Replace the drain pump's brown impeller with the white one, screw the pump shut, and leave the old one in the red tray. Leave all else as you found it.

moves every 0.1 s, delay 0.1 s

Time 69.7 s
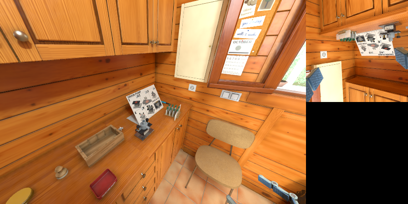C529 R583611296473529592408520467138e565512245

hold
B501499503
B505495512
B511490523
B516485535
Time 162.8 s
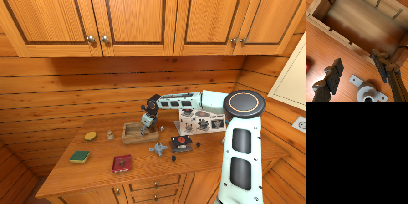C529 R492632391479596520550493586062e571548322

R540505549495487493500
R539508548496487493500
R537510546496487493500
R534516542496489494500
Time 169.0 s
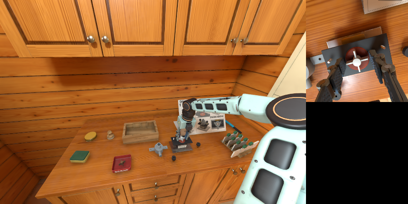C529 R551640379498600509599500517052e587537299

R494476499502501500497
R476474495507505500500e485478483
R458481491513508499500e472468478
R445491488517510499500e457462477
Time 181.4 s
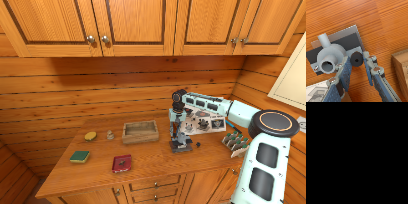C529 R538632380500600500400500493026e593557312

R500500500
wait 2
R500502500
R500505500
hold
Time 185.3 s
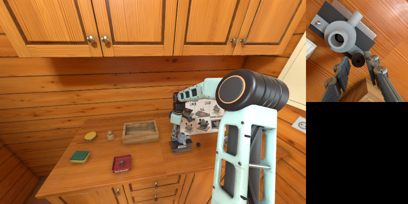C529 R538633380499600500458500409033e553523303

R499501500500455500500
R501500500500447499500
R500500500500447500500e516506502
R499500499500446500500
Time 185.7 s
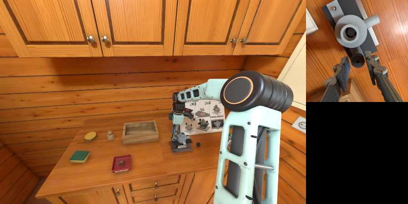C529 R537633380500600500519500402033e559525304

R500501500500446500500
R499501500500446500500e517508502
R500500500500447500500
R501500499500447500500e518510502
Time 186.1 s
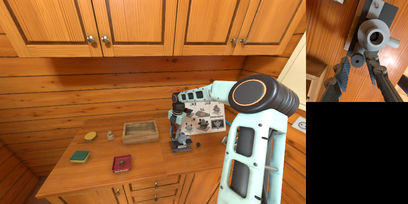C529 R537634380499600500589500454033e566528305

R499500499500446500500
R499501500500447500500
R499501500500447500500e518513504
R500500500500447500500
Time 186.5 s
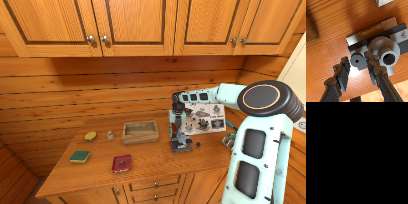C529 R537633380499600500597501522033e574533306

R501500500500446500500
R499500500500447500500e517515504
R499501500500446500500
R500501500500446500500
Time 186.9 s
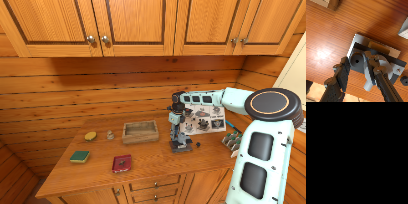C529 R537633380499600500552501586033e581539307

R500500500500447500500e515516504
R499500500500447500500
R500501500500447500500e514518504
R499501500501446500500
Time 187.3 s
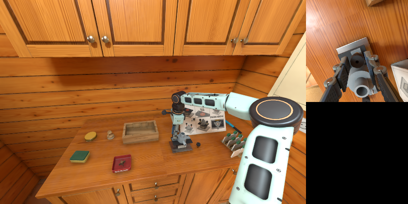C529 R537633380499600500465500594033e587546309

R499500500500447500500
R499500500500447500500e511518505
R499501500500447500500
R501501499500447500500
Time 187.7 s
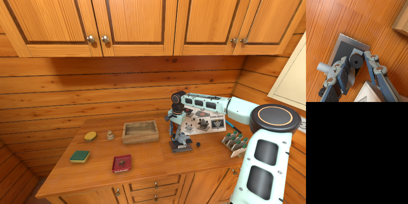C529 R537634380499600500408499540033e591554311

R500500499500450500500e508516504
R500500500500469500500
R500500500500489500500
R499500500
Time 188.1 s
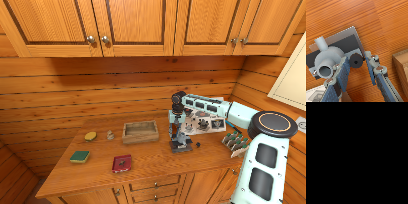C529 R537634380499600500400499493033e593558312

R499500500500500500467
hold
hold
hold
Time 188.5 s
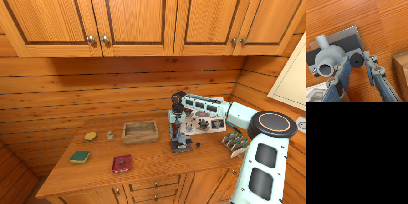C529 R537634380500600500400500493026e593558313

R498500500500504500500
R498500500500522501500
R498500500500542501500e495488496
R498500500500553500500
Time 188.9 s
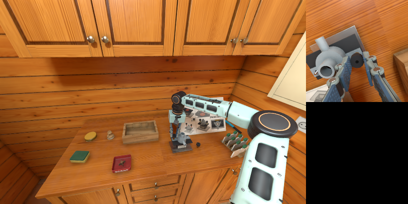C529 R537634380500600500401500514025e592555312

R498500500500554500500e491484496
R498500500500554500500
R498500500500554500500e490484496
R498500500500555500500
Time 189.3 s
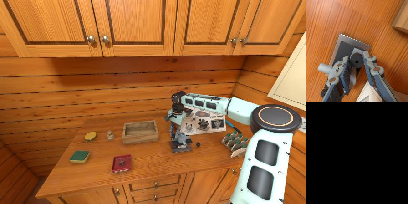C529 R537634380500600500441500581025e588548310

R499500500500554500500
R499500500500554500500e487484496
R499500500500554500500
R499500500500554500500
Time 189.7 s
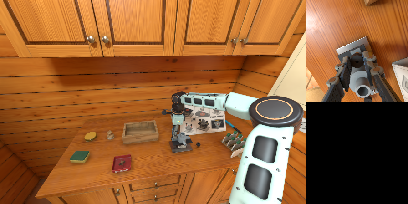C529 R537634380500600500529500596025e582541308

R499500499500553500500e485485496
R499500499500553500500
R499499499499553501500
R499499499499554500500
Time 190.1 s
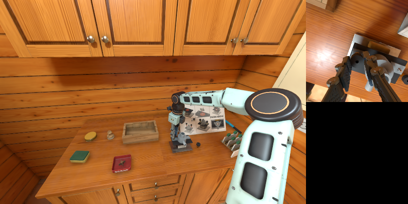C529 R537634380499600500589500546025e575534306

R499499499499553500500e484489498
R499499499500554500500
R498499499500554500500
R498499499500554500500e484491498
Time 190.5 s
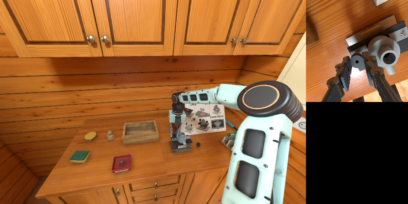C529 R537634380500600500598500478025e567529305

R498499499500553501500
R498499499500554501500
R498499500500553500500
R498499500500553500500e485494499
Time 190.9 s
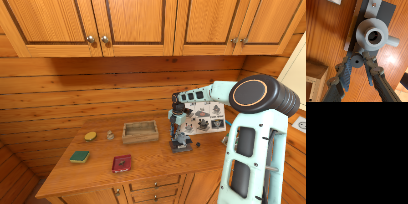C529 R537634380500600500552500415025e560526304

R498499500500554501500
R498499500500553501500
R498499500500550500514
R498499500500531500507
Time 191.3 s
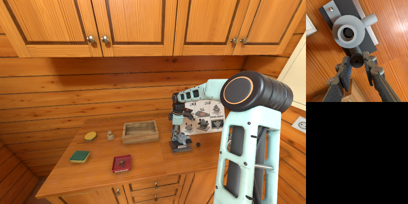C529 R537634380499600500475500403025e554524304

R498499500500511500500
hold
R501500500
hold
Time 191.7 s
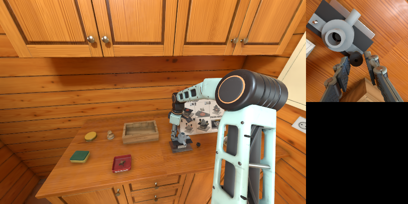C529 R537634380499600500458500409032e553523303

hold
R500500500500478500500e509503501
R500500500500455500500
R501500500500447500500
R500500500500446500500e516506502
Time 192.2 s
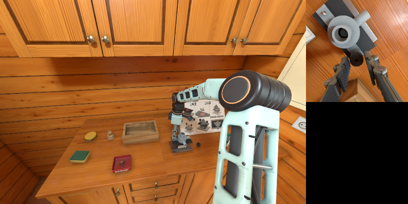C529 R537634380499600500499500400032e558525304

R500500500500447500500
R501501500500446500500
R500501500500446500500e517508502
R499500500500446500500
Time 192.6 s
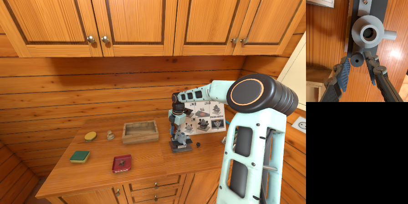C529 R537634380499600500578500438032e565528305

R500500500500448500500e518510502
R500500500500447500500
R501500500500447500500
R500500500500447500500e518512503
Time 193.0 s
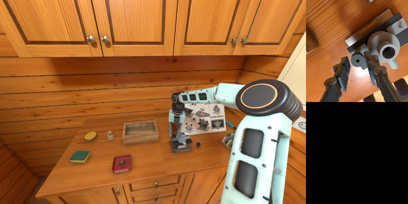C529 R537634380500600500600500502032e572532305

R500501500500446500500
R500501500500446500500
R500500500500447500500e517515503
R500500500500447500500
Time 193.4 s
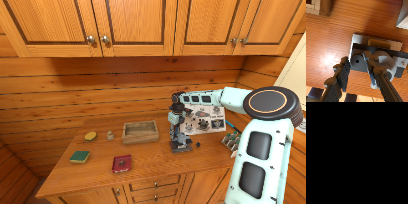C529 R537634380499600500568500574032e579538307

R500500500500447500500
R499500500500446500500e516517504
R500500500500446500500
R501501500500447500500
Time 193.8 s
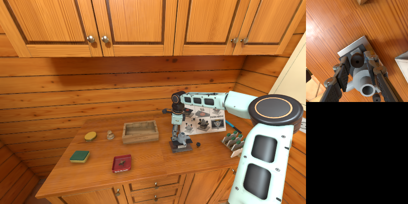C529 R537634380499600500483500599032e586545309

R500501500500447500500e513517504
R499500500500447500500
R500500500500447500500e511518504
R500500500501447500500
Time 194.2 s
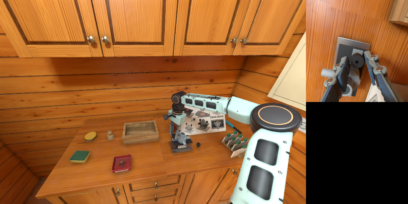C529 R537634380500600500418500557032e591552311

R500500500500446500500
R500500500500450500500e508518505
R499501500500469500500
hold
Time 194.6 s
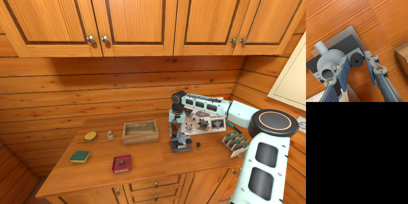C529 R537634380499600500400499494032e594559312

hold
R500500500500500500468
hold
hold
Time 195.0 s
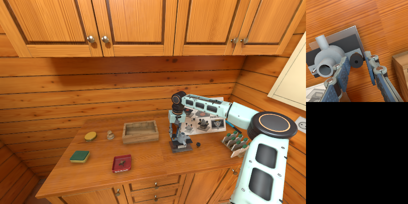C529 R537634380500600500400500492028e594559313

hold
hold
hold
R499499500500504500500
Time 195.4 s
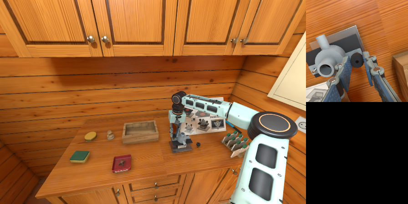C529 R537634380500600500400500493025e594559313

R499499500500523500500
R499499500500542500500
R499499500500551500500e493484495
R499499500500554500500
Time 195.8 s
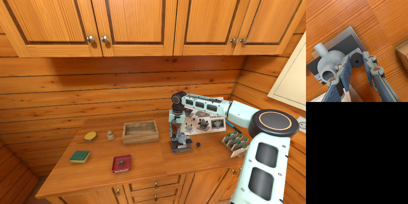C529 R537634380500600500410500543025e592554311

R499499500500554500500e491484496
R500499500500553500500
R500499500500553500500
R500499500500554500500e488484496
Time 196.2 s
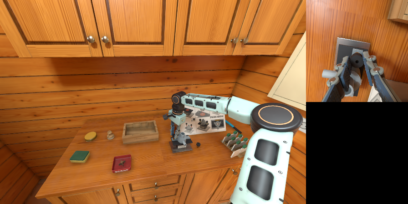C529 R537634380499600500469500595025e587546309

R500499500500553500500
R500499500500554500500
R500499500500554500500e485484496
R500499500499554500500
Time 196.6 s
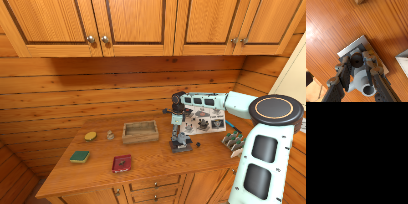C529 R537634380499600500547500588025e581539307

R500499499499553500500
R500499499500554500500e484486496
R500499499500553500500
R500499499499553500500
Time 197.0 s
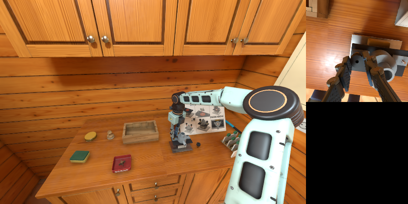C529 R537634380500600500596500528025e574533306

R500499499499553500500e484489498
R500499499500553500500
R500499499500553500500
R500499499500554500500e484491497
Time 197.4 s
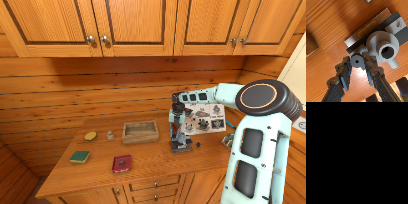C529 R537634380500600500591500459025e566528305

R500499499500553500500
R499499500500554500500
R499499500500554500500
R499498500500554500500e487495498
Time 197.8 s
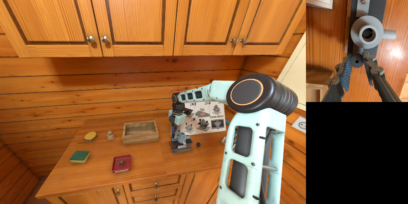C529 R537634380500600500534500406025e559525304

R499498500500554500500
R500498500500550500515
R499498500500531500508
R500499500500511500500
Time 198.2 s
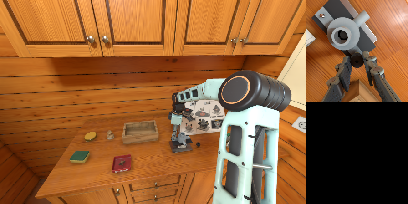C529 R537634380500600500461500408030e554523303

hold
hold
hold
R500500500500478500500
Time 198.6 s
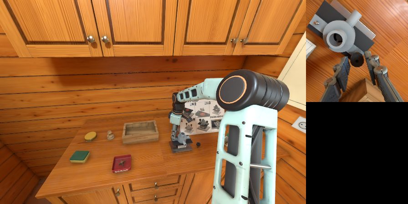C529 R537634380500600500458500409033e554523303

R500500500500456500500e514504501
R501500500500447500500
R500500500500446500500
R499500500500446500500e516507502
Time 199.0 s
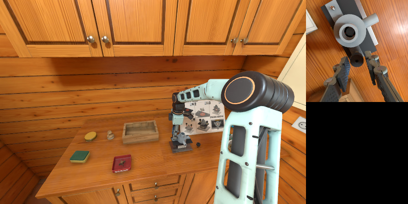C529 R537634380500600500519500402033e559525304

R500500500500447500500
R501500500500447500500
R500500500500446500500e518509502
R500501500500447500500
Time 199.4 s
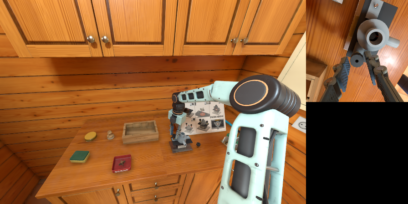C529 R537634380500600500589500454033e567529305

R500501500500446500500
R499500500500447500500e518511503
R499500500500447500500
R501500500500446500500
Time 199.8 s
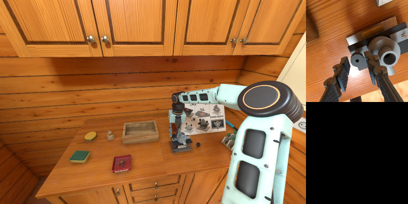C529 R537634380499600500597501523033e575534306

R500500500500447500500e517515503
R499500500500447500500
R500501500500446500500
R500500500500447500500e516516504
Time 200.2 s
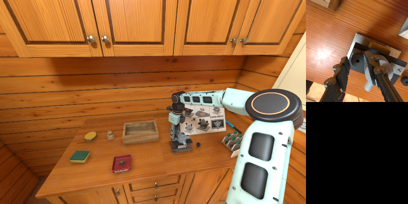C529 R537633380499600500551500586033e581539307

R500500500500448500500
R500501500500446500500
R500501500500446500500e514518504
R499500500501447500500
